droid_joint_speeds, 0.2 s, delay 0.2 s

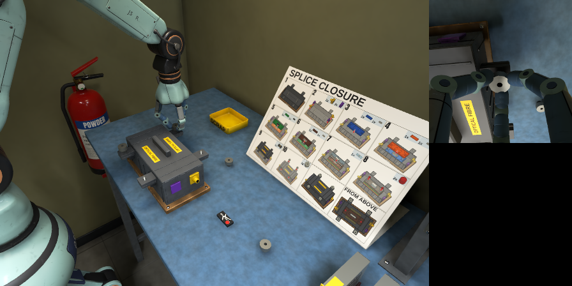R joints -8 16 107 -1 48 44, 440 65 110, 0 1 -100, 81 -58 0, 19, tips 0 -18 146, 13 10 146, -14 10 146. Torso joints 259. Base. Camera 121 -600 581, 46 66 -60, 81 -59 -2

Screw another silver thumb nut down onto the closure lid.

[0.00, 0.00, 0.00, 0.00, 0.00, 0.00, 0.79, 0.000, -0.018, 0.001, 0.013, 0.010, 0.002, -0.009, 0.007, 0.001, 0.000, 0.000, 0.000, 0.00]
